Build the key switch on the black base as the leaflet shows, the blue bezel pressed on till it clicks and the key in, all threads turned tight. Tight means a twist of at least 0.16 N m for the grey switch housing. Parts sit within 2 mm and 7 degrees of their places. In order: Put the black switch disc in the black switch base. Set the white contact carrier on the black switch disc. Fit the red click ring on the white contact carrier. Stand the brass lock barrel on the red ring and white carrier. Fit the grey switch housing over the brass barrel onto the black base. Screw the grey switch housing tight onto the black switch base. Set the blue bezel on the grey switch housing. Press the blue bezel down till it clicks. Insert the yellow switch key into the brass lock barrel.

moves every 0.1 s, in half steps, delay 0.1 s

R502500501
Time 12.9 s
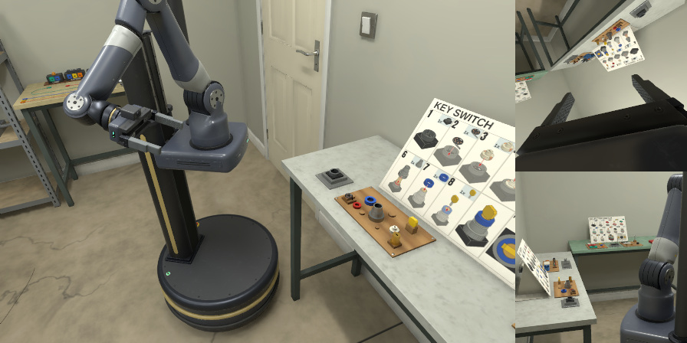C533 R442586422593529478524496597110e425512485

B500495500
B500483500
B500467500
B500455500
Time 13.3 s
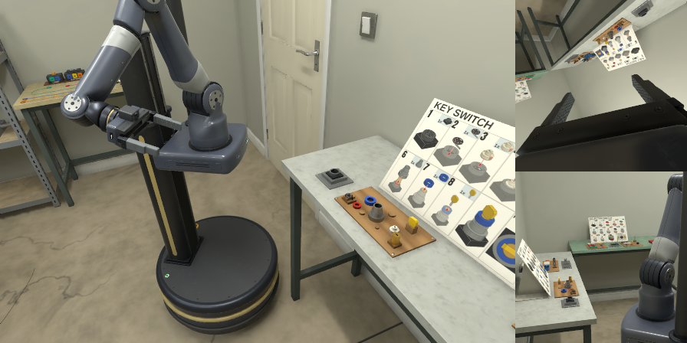C533 R441585416593529478524496597110e423512478

B500447500
B500447499
B500453499
B500464500
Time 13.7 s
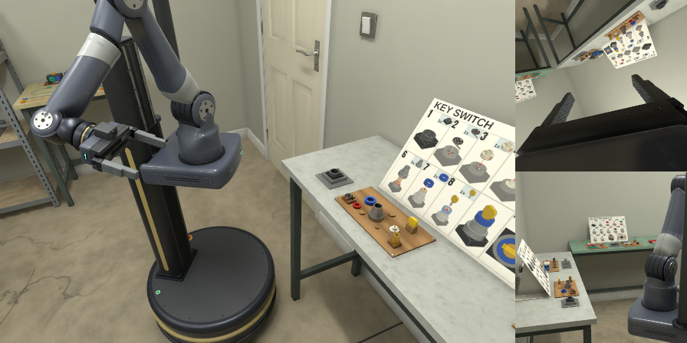C533 R435586392593529478524495597110e418512456

B500478500
hold
hold
hold
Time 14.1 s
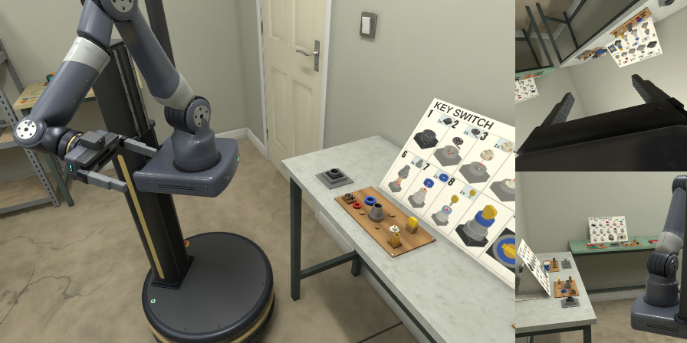C533 R434586388593529478524496597110e417512451

hold
hold
hold
hold
hold
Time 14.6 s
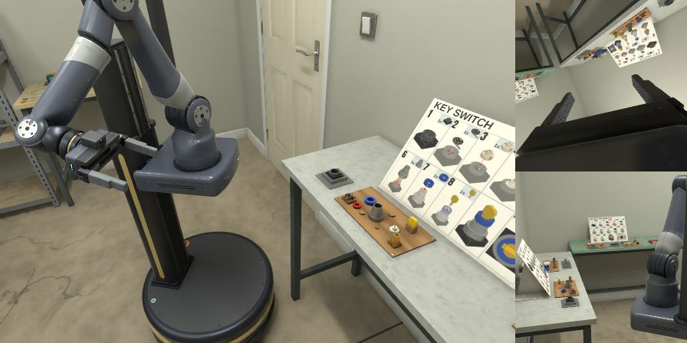C533 R434586388593529478524496597110e417512451

R504502500499498502500
R512504500498494503500
R520508498496490507500
R530514497492486509500
R536518499491480511500
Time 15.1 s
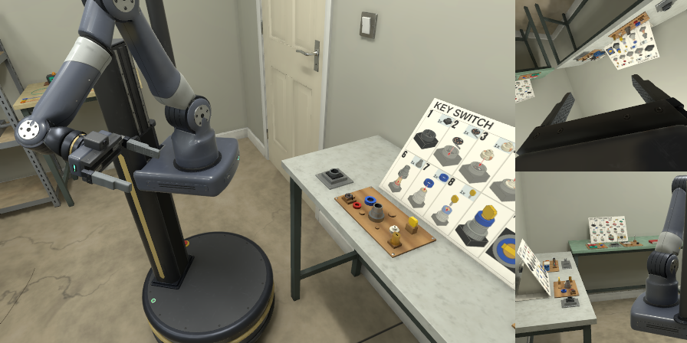C533 R437587387593532482519499598110e418512449

R543520499489476514500
R552522499486472515500
R560526502482466517500
R563532504480462518500
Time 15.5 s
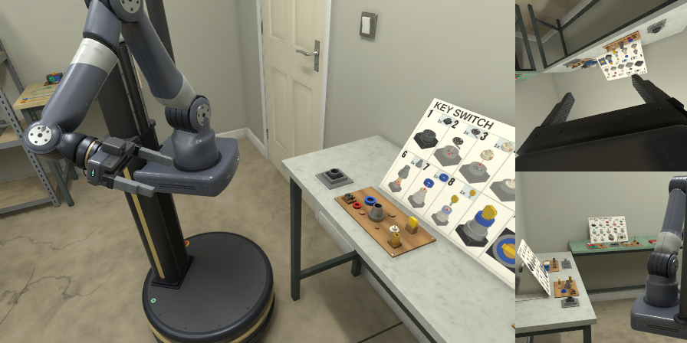C533 R448592387591540497499509600110e423513445

R567534506478458517500
R571536506475452517500
R574534510472448518500
R579536513469444516500
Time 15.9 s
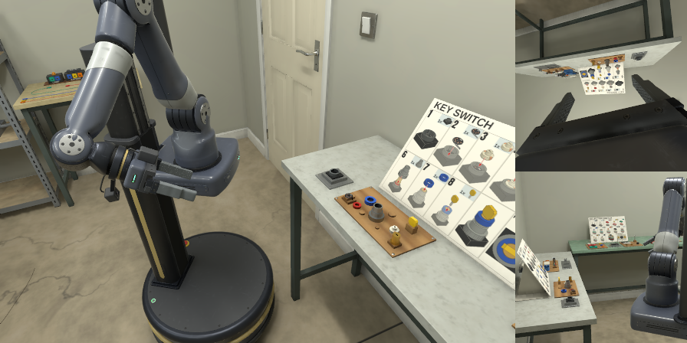C533 R463600388582554519464524590110e431514440

R581538517467440515500
R584540519466436514500
R585538522463432510500
R586536525464428508500
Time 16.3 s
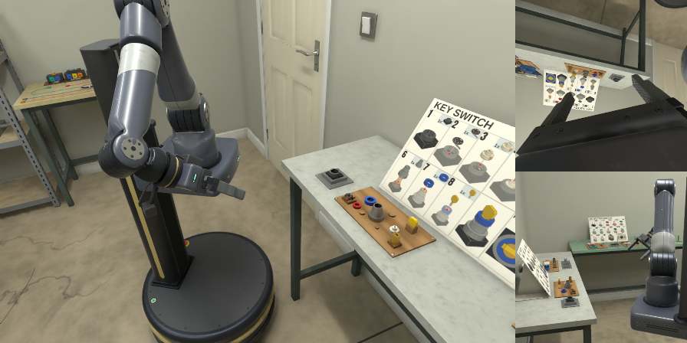C533 R478607391565567535430536561110e440515437

R585534527463428507500
R586532528465426504500
R589530531464424501500
R588526533465426500500
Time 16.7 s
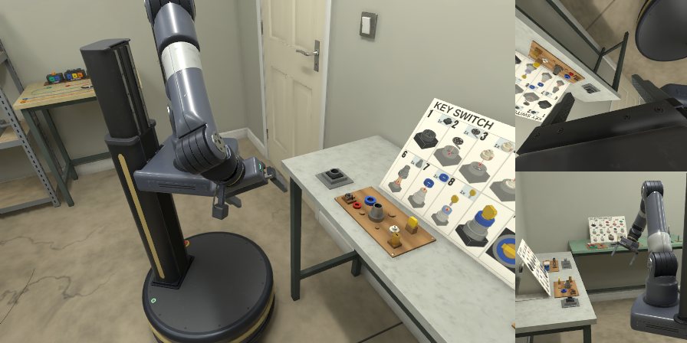C533 R500616398535583544409541495110e458518436

R587524538468424499500
R587522538471424498500
R588518540470424495500
R585514545473428495500
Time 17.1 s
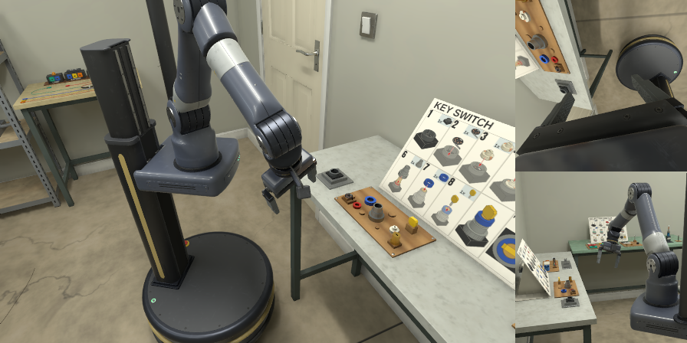C533 R520621406512593535430533437110e473519442

R583512549475430494500
R580510549478432494500
R574508551480438495500
R570504550480442495500
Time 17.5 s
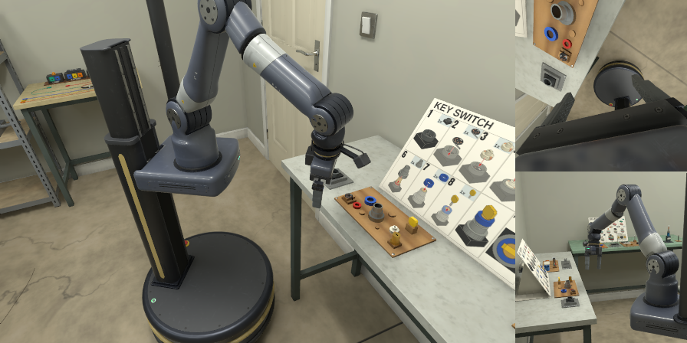C533 R538624417500598521474520406110e483521449

R564502552483446494500
R555502548485452493500
R548502544487458494500
R541500540490464496500
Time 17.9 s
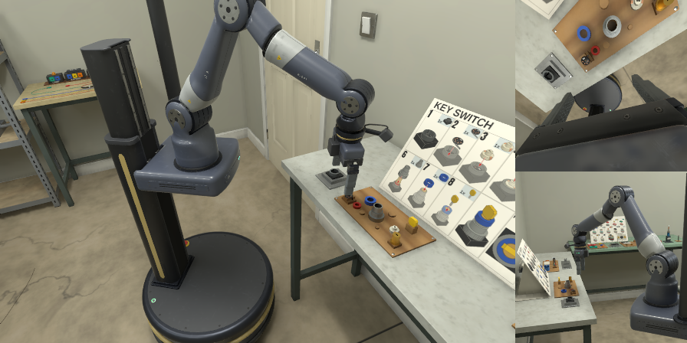C533 R552625428499600507514507401110e490522457

R534498533492470497500
R525498527492478497500
R516498519495484497500
R508500510498492499500
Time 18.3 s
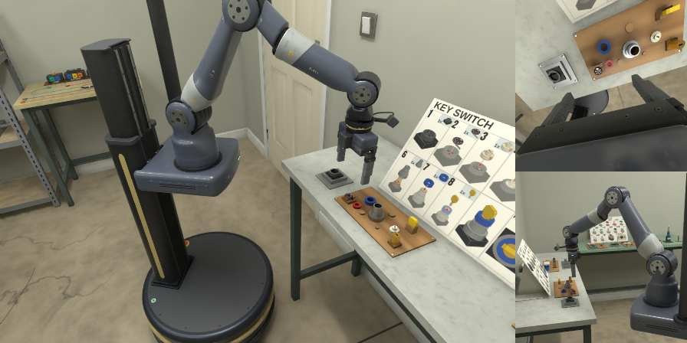C533 R559625435500600500534501406110e492522461

hold
R497498501500500500500
hold
R498498499
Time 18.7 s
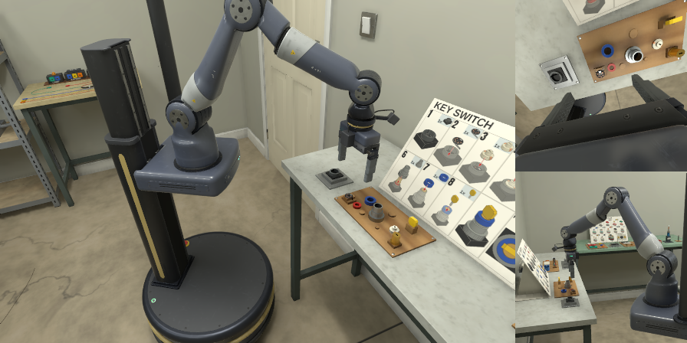C533 R560625436500600500536500407110e492523461

R498502499500500500460
R498514499500500500460
R497530501500500500460
R497546501500500500460
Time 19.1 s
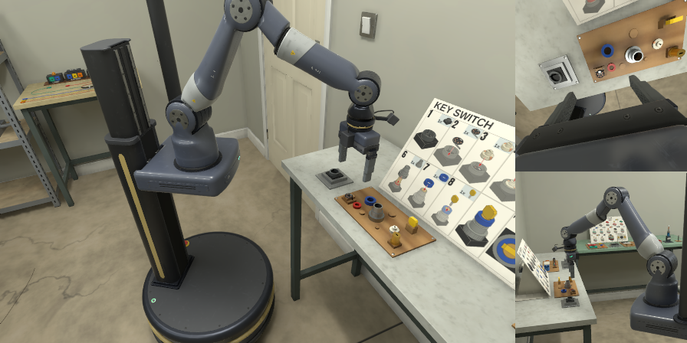C533 R560627436500600500536500407092e494524461

R497556501501500498460
R497552501500500500460
R498538499500500500466
R500518500
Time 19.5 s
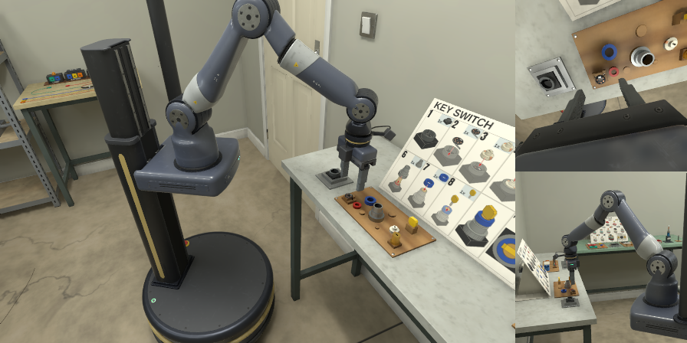C533 R560638436499600500536500407056e498528459

hold
R497498501
hold
hold
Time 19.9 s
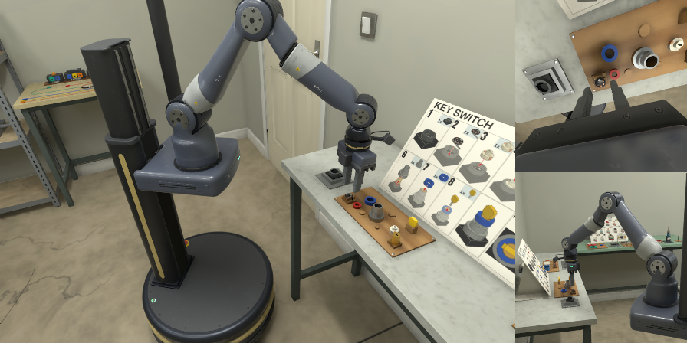C533 R560640436500600500536500407036e498528459

hold
hold
hold
hold
hold
hold
R497498501
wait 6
R497516501
R494534501499500497500
R493540503
